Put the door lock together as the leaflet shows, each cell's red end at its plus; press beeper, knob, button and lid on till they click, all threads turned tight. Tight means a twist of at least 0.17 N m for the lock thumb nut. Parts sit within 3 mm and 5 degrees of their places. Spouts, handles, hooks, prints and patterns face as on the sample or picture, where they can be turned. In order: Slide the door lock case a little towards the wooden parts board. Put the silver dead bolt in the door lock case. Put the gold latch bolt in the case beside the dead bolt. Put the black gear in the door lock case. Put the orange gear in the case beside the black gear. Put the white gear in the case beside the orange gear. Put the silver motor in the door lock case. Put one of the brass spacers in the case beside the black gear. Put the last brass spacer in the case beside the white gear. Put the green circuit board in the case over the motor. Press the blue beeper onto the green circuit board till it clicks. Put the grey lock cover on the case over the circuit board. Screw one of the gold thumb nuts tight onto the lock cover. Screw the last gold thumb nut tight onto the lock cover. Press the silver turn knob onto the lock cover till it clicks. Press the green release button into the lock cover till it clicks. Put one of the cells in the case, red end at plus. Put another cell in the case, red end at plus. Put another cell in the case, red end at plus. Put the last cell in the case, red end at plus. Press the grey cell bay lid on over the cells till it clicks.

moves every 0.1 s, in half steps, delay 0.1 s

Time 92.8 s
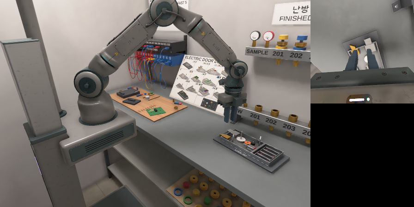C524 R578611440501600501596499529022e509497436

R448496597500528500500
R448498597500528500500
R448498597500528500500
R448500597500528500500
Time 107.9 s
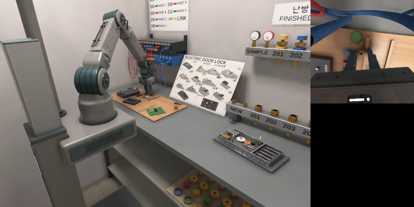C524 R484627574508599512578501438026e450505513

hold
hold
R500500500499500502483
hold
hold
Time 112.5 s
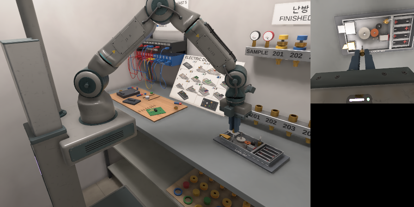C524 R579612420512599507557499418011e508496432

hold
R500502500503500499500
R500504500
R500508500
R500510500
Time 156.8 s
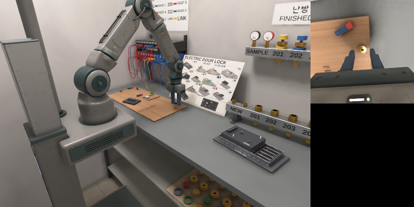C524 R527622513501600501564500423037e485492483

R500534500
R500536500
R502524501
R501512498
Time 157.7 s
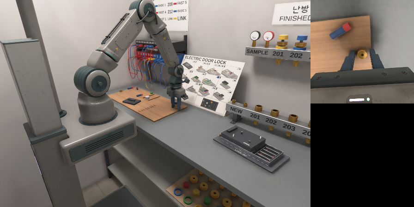C524 R527629513501600501564500423034e488496485

hold
hold
R503490497500498500500
R507472492500494500500
R521456473500484500500
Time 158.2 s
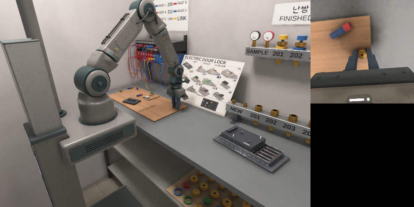C524 R528628513501600501565500424023e487495484

R542448446500470500500
R560452425500460500500
R568462412500454500500e529482429
R570472411500450500500e533492431
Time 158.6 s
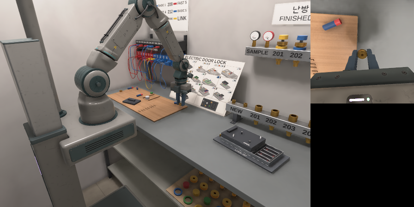C524 R537618501501600501581500441023e491489471

R573476410500448500500e535498431
R573480408500450500500e535502429
R573482408500450500500
R573486410498450499500
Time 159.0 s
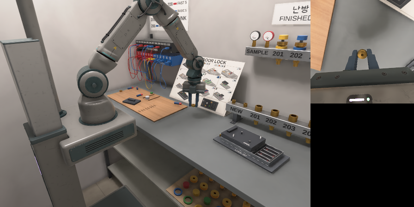C524 R552613481501600501597500474023e498489455

R573488410498448499500
R573490410500448500500
R573492408500450500500
R573494408500450500500
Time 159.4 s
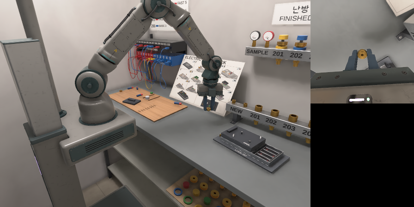C524 R568610462500600501599500511023e505494441

R573496410500448500500
R573496408500448500500
R573498408501448498500
R573502408501448498500
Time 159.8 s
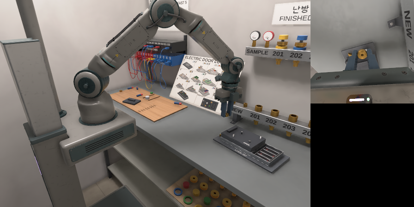C524 R583609442500600500589500546023e512502427

R575504409500450500500
R572508412500452500500
R568514419501454498500
R552518435499462497500
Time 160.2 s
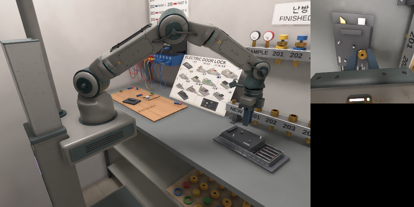C524 R598610423500600501566500575023e519517416

R534522460498476499500
R516518482498488499500
hold
R501500498
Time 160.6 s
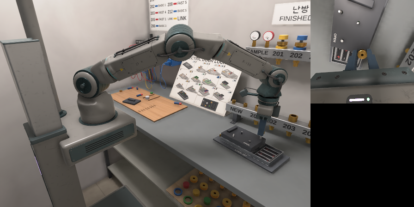C524 R604614415500600500554500584023e522524414

hold
R500500500
hold
R499502497503500499500
R499506497
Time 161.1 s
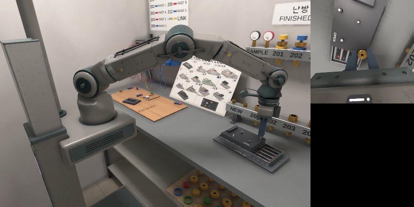C524 R604614415500600500554500584023e522524414

R501508498
R500512500
R500512500
R500512500
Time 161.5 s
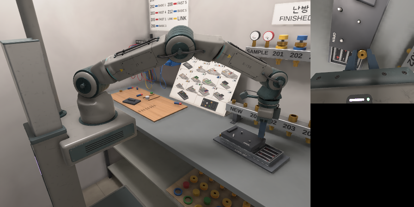C524 R604616415501600501554499584023e522524413

R500510500
hold
hold
R500504500500544500500
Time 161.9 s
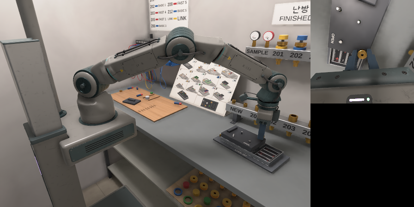C524 R604618415501600501554499584023e522525413

R502504501500590500500
R502504501500612500500
R500506500500616500500
R500506500500618500500
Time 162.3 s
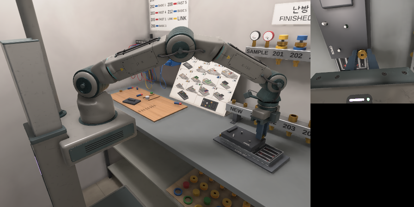C524 R604618415501600501593499538022e523524418

R500506500500618500500
R500506500500618500500
R500506500502618501500
R500506500502618501500
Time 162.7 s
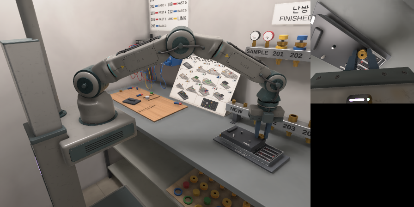C524 R604618415501600500590499456022e524524423

R500506500500618500500
R500506500500618500500
R500506500502616501500
R500506500501616503500
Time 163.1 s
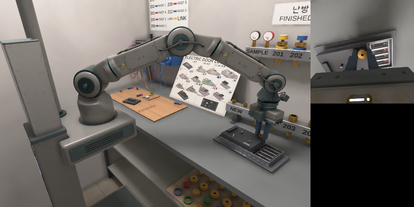C524 R605618415502600500527500404022e524524428

R499506502501618503500
R499506502502618501500
R497508501500618500500
R497508501500616500500
